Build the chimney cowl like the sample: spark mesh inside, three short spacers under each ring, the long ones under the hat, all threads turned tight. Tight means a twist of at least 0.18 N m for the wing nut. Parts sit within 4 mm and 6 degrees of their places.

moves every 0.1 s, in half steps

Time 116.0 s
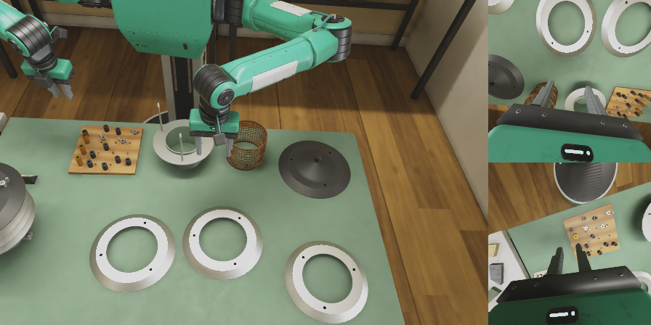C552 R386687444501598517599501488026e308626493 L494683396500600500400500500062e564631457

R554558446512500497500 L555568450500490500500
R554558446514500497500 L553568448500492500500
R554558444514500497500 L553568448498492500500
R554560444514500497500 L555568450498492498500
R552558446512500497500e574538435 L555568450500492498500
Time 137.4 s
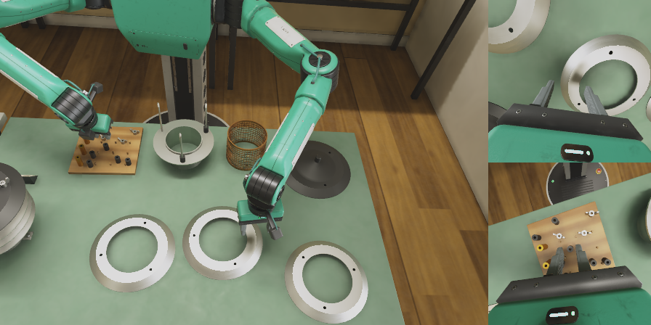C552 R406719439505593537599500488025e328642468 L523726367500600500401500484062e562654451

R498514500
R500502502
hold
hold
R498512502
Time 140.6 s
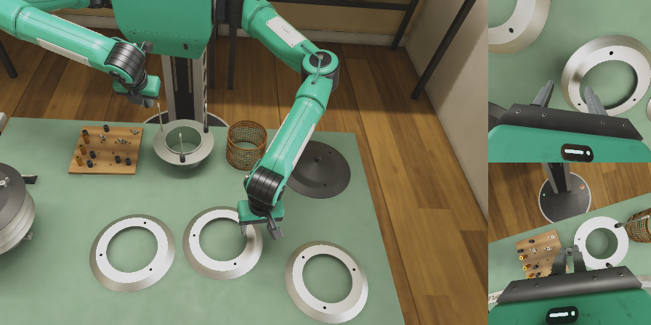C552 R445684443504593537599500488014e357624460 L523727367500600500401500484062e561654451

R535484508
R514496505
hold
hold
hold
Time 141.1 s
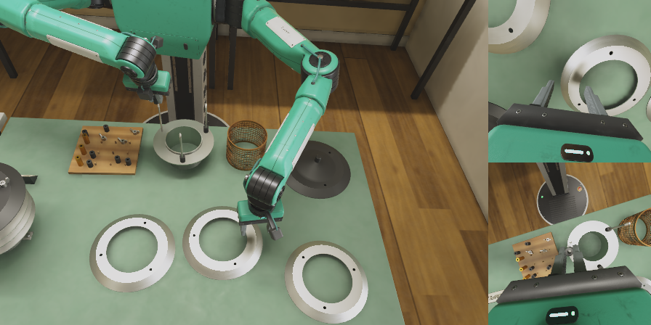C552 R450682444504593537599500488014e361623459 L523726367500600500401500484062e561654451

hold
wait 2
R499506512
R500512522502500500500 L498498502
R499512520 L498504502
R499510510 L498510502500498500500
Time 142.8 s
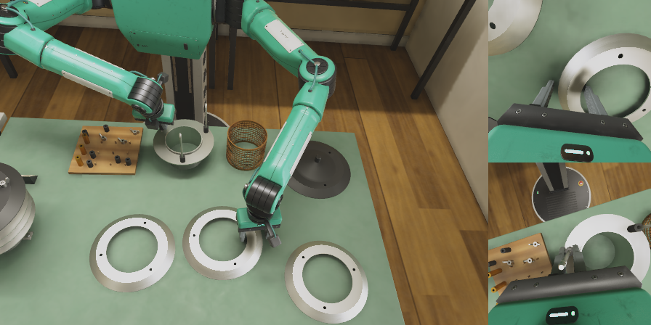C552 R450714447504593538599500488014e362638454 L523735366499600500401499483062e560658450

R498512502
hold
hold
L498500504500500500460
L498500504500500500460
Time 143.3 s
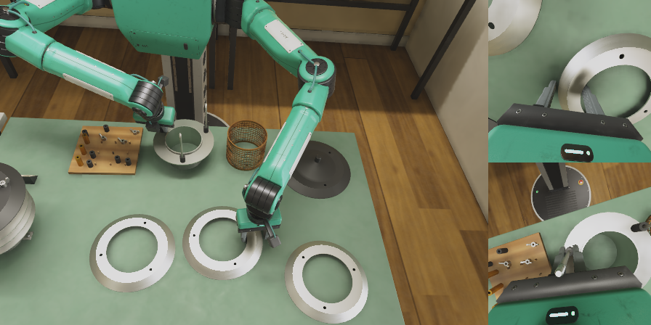C552 R450716447504593538599500488014e362639454 L523736367499600500401499483045e560659450

L498500504500500500460
L498500502500500500490
L498500502500500500490
L498500502500500500490
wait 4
R498500502500500498511
hold
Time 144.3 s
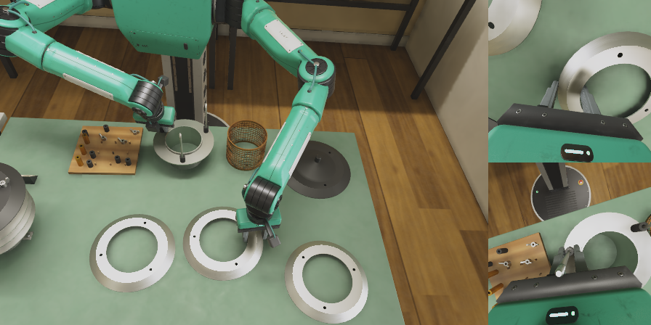C552 R450716447504593538599500488025e362639454 L523736367500600500401500483045e560659450

hold
R500498502
R500492494 L500488502
R497480480 L500468502
R478472475 L496442504
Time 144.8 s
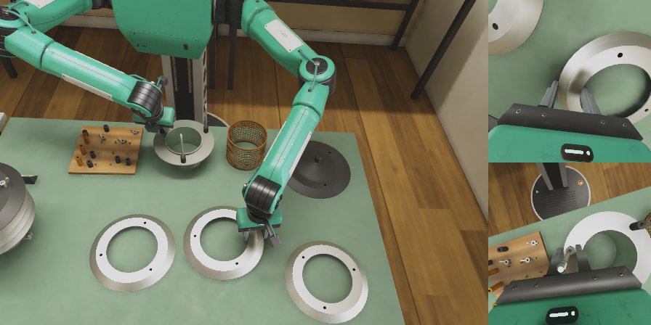C552 R450714445504593538599500488025e362639454 L523734367500600500401500484045e560657450

R449472486 L494422506
R422484505 L491412513
R409498524e424492527 L487412521500504502500
R406508537e420492534 L482412533500508502500
R406510539 L477408546500510502500
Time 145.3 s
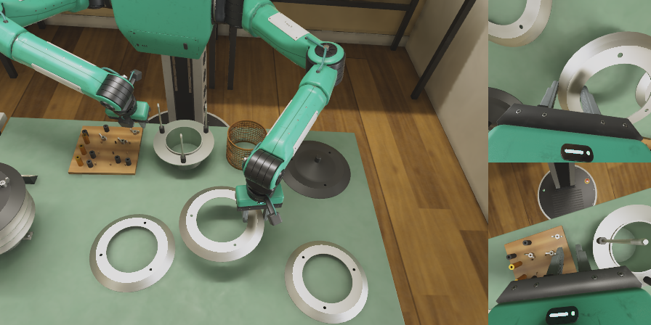C552 R430712447505593537599499488025e344636461 L521712371500600500401500487045e565648454

R404512539 L472404554500512502500
R404510539 L470404556500514502500e515456519
R408514538 L468406558500514502500
R416520534e437506547 L468408562500514500500
R438528526 L465424567500514500500
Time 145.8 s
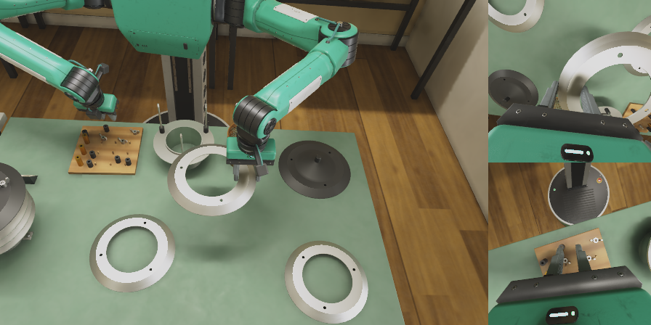C552 R405716457505593538599499488025e321638475 L513687386500600500400500500045e571636460

R471534514498500502500 L463448571500512502500
R492530505 L467470566502508502500
R500514502500500500500 L474486552502506502500
L473494550500506502500
L466496563500508502500e509494509
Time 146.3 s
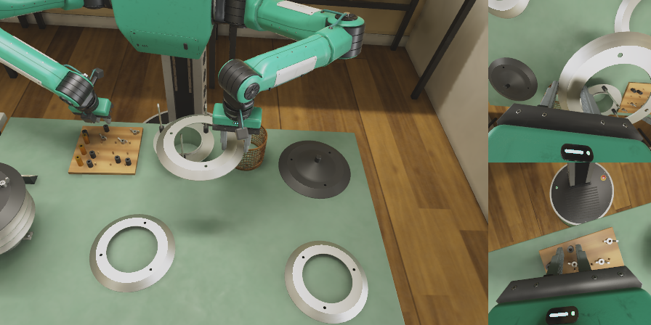C552 R401722458505593537599500488025e318641476 L505680402500600500400500508045e574633464

R500496502 L459496579500510502500e509492511
L452496592500512502500e507494510
L451496598502512502500e504496506
L453496596502512502500e500494502
L459504577502510502500e498496498
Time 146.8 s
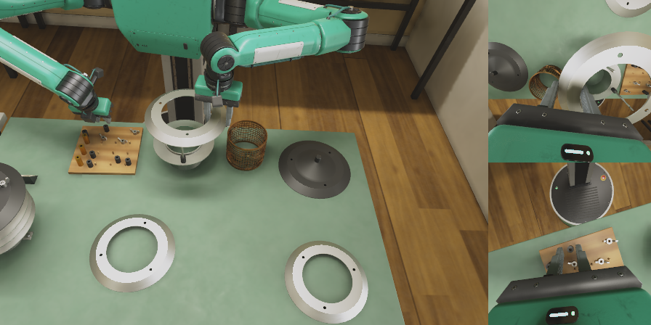C552 R401722458505593537599500488025e319640476 L493680426501600499402501519045e576631467

L473514548500506502500
L488516525
L497508510502502502500
hold
L498496502500500502500
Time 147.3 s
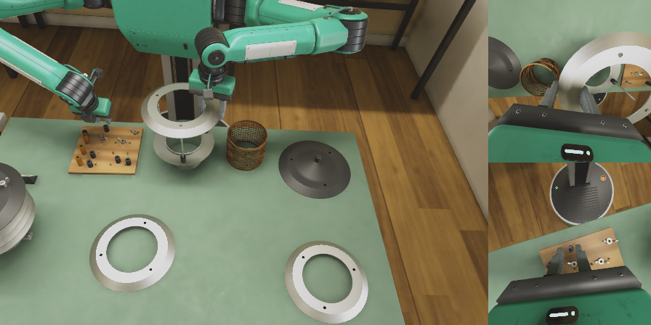C552 R401722458505593537599500488025e319640476 L490683433500600500403500523045e576631467

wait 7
L500498502
hold
hold
hold
L498512504
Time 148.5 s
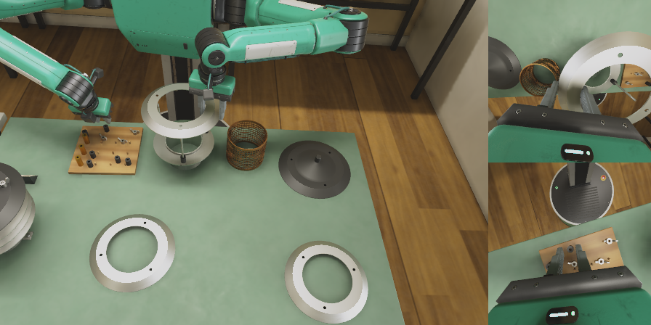C552 R401722458505593537599500488025e319640476 L490683433500600500403500522045e576632467

L496526504502500502500
L496528504
L498524502
L498518504
L498512504
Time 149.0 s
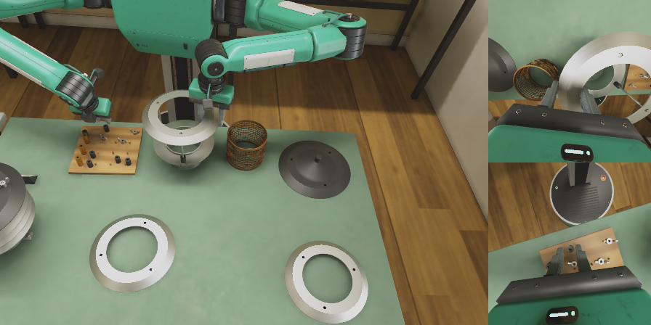C552 R401722458505593537599500488025e319640476 L489691433500600501403500522045e576635466

L498510502
L500510502
hold
hold
hold
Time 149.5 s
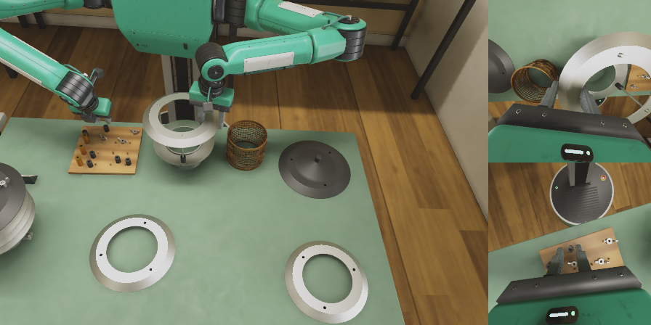C552 R401722458505593537599500488025e319640476 L489693433500600501403500522045e576636466

R500510502 L498516502e500504498
R498520502 L498538502e498514494
R498524502 L498556502e497520492
R500522502 L498564502
R500520502 L498566504
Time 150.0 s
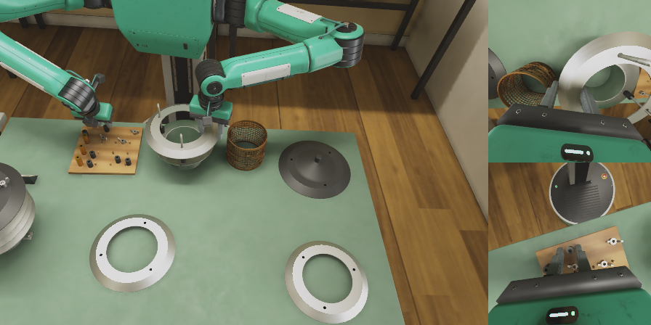C552 R401727458505593537599500488025e319643475 L489707433500600501402500522045e576640464

R500518502 L500560504
R500518502 L500542502
R498516502 L498524502
R498510502 L498510504
hold
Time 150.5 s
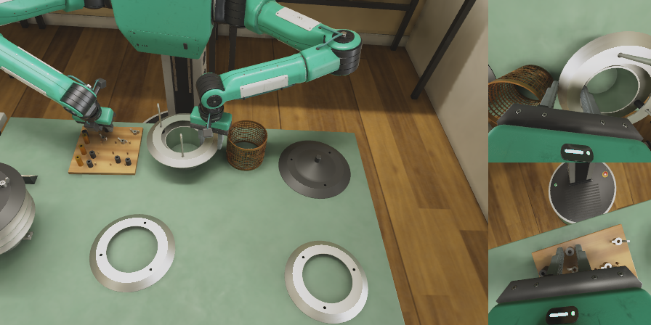C552 R401731458505593537599500488025e319646474 L489716433500600501403500522045e576645463

hold
R500498502500500500475
hold
hold
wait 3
L500498502498500500515
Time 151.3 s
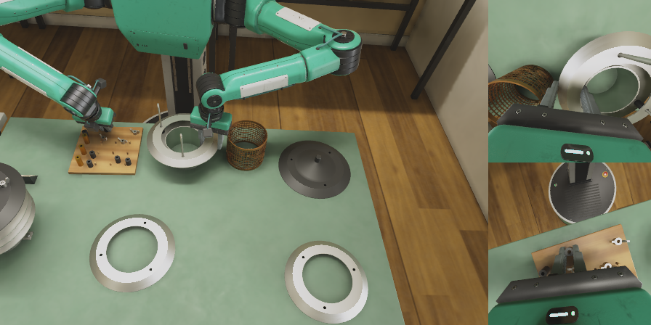C552 R401731458505593537599500488014e320646474 L489716433500600501403500522045e576645463

hold
hold
hold
R500486500 L498490502
R500468500 L498472502
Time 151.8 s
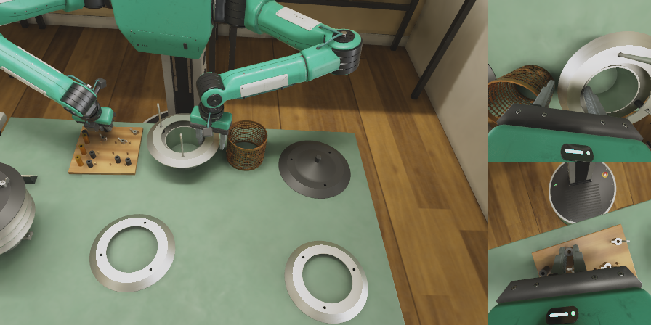C552 R401730458505593537599500488014e319645474 L489715433500600500403500522060e576645463

R510446495e508470499 L500448502
R525430486e521462488 L500424502e499466508
R546428471e540466475 L502406500e499458510
R565440459 L504398498e499460510
R577452453 L511408491502498500510e501470510
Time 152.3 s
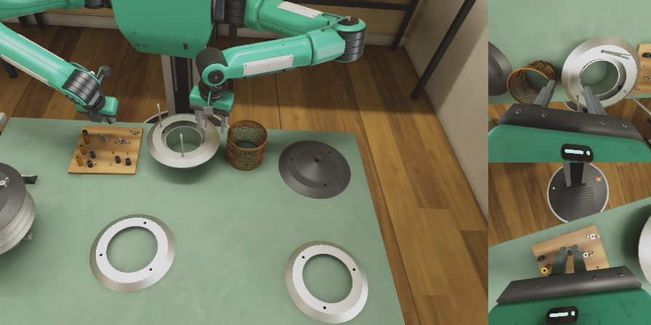C552 R411714452505593537599500488014e327637470 L489694433500600500403500522060e577636466

R579454450 L523428480502494500500e505478512
R579452448 L538450465500486500500e511488515
R579452450 L555470448500476500500e515502515
R579454452 L568484439500470500500e515506515
R579454450 L573490433500468500500
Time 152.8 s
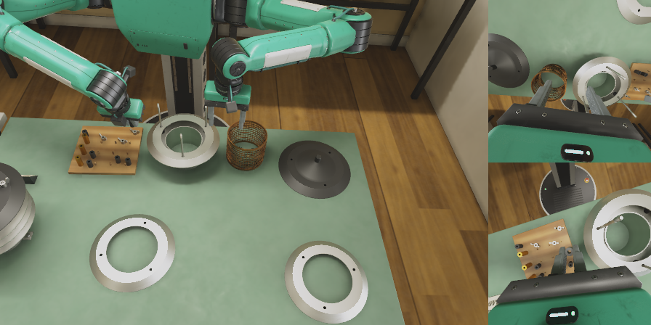C552 R433701438505593537599500488014e349632460 L502682421499600501400499506070e581633471

R577454451 L573492431498468498500
R577452451 L573492431498470498500
R577452453 L573490429498470498500
R577454453e601494487 L573490429500468498500e496498494
R575454453e606494491 L571492431500468498500e491496491
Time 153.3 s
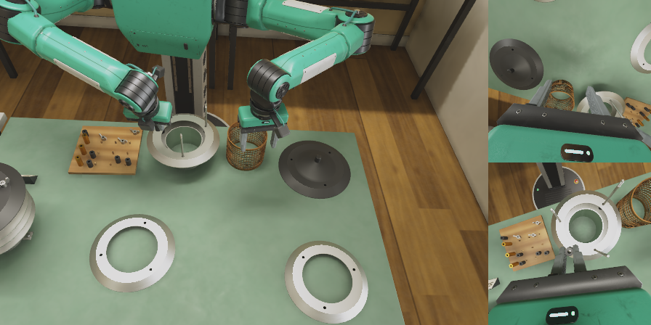C552 R455688424505593538599500488014e374630454 L523680401499600501403500476070e582635472

R573454453e610500496 L569490433498470498500e489498485
R559468462 L562492440498474498500e485500483
R538490475 L551494450498480500500
R517502489 L530494470498486498500
R504502498500500500500 L509494489
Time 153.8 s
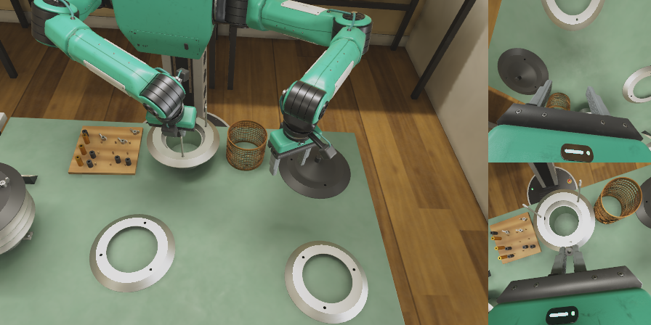C552 R470682414505593537599500488014e394631454 L538679386499600501411500455070e580635469

hold
hold
L500498502
hold
hold
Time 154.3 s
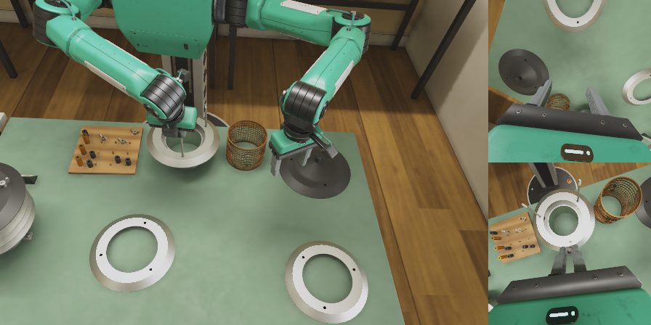C552 R470682414505593537599500488014e394631454 L539678386500600500411500455070e580635469

hold
hold
hold
R499502516
R500508526
R500508522
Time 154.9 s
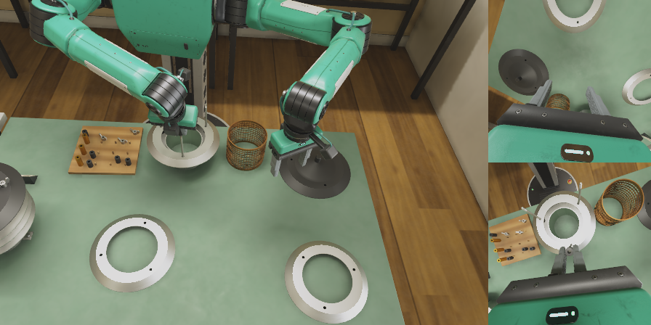C552 R470684417504593537599500488014e392631454 L539678386500600500411500455070e580635469

R499506514
R498508506
R498514504
R498526504
R498540502
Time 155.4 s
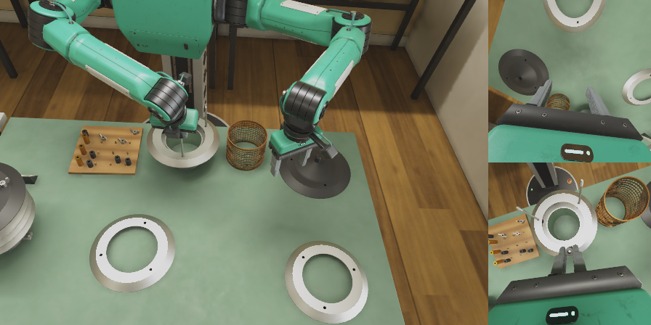C552 R470688418504593537599500488014e391633453 L539678386500600500411500455070e580635469

R498560502
R498572502
R498570502
R498562504e508530495
R498542504e508520497
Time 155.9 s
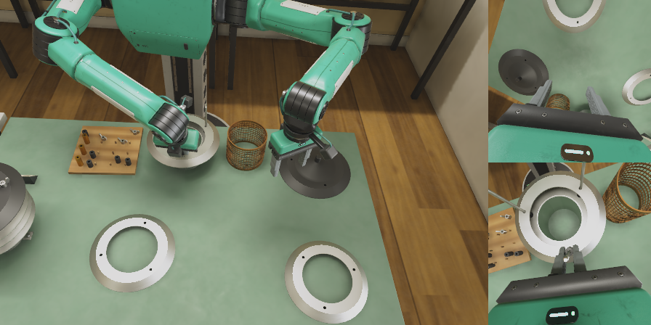C552 R470707418504593537599500488014e391642451 L539678386500600500411500455070e580635469

R498524502
R496510502
hold
R498498502
hold
R498498502498500500511
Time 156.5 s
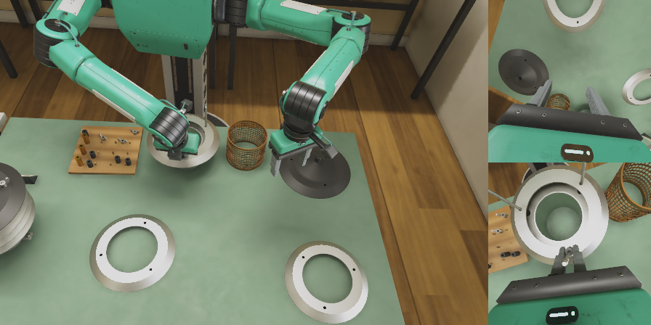C552 R470710418504593537599500488014e391644451 L539678386500600500411500455070e580635469

hold
R498498502500500500500
hold
R498496500
R495484488
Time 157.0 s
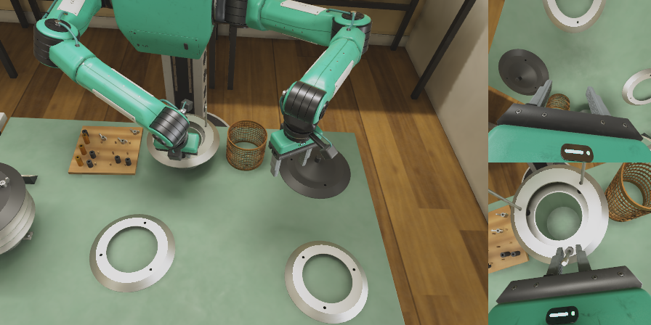C552 R470710418504593537599500488025e391643451 L539678386500600500411500455070e580635469

R494466474
R494440468500498500500
R494418472500496500500
R495402486500494500500
R496394498500492500500
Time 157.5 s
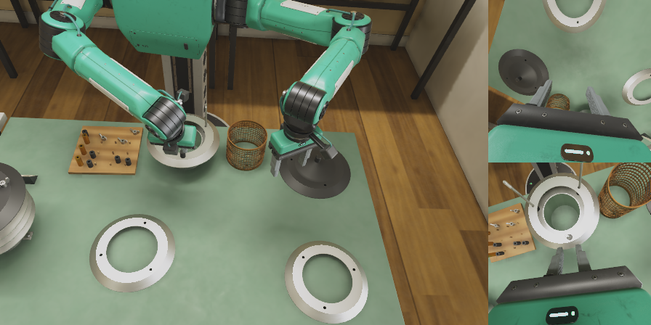C552 R469692411503593537600500491025e396637452 L539679386500600500411500455070e580635469

R494392502500492500500
R488394507500492500500e517450519
R471402516500492500500
R452408525498490500500
R430432537500490500500
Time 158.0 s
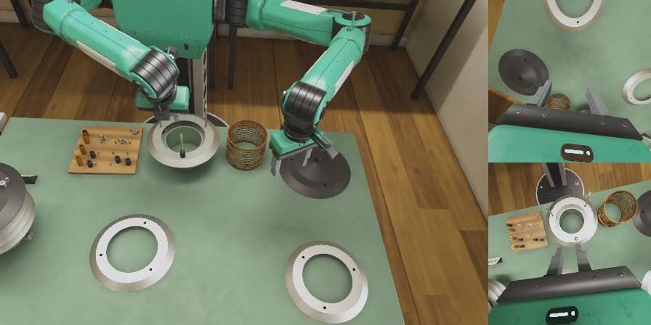C552 R465667413501593537600500498025e393623456 L539679386500600500411500455070e580635469

R413454544500490500500
R405476547500490500500
R403490551500492500500e395482517
R403500551502492500500e399488521
R403506551502492500500e401498523
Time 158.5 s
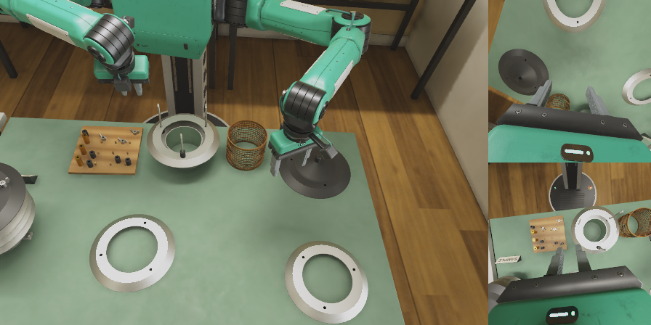C552 R438658426497593536600500508025e364615461 L539678386500600500411500455070e580635469

R403516551502492500500e403508525
R405526549500492500500e408514529
R409540546500490500500e412522528
R415550544500490500500e420528528
R423562541502492502500e430534525
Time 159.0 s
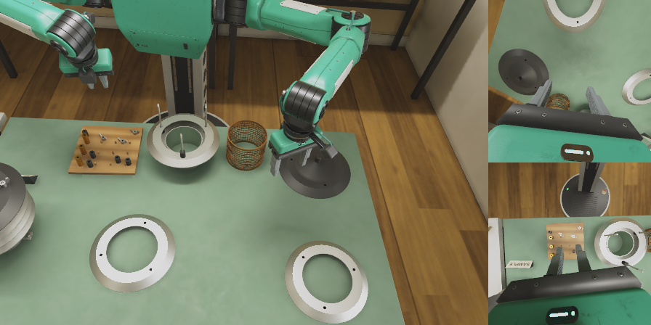C552 R413667438494593536599500516025e338619470 L539678386500600500411500455070e580635469

R428572537502492502500e435540523 L498498502
R438580532500492500500e443544520
R446588530500492500500e453546515
R452590525500492500500e461548513
R458592523500492500500e467548510
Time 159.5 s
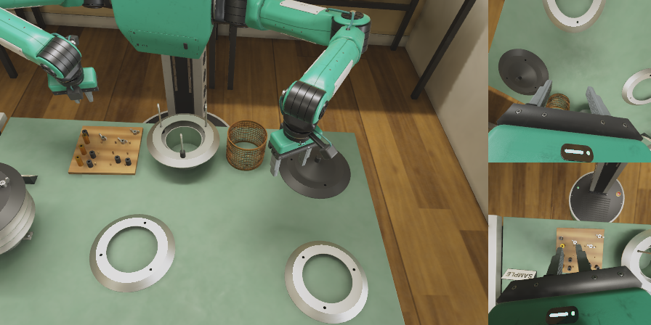C552 R398687446491593536597500523025e322630476 L538678386500600500411500455070e580635469

R458594523500492500500e471548510
R459594521500492500500e471544512
R463590521500494500500
R469582518500494500500
R481566511
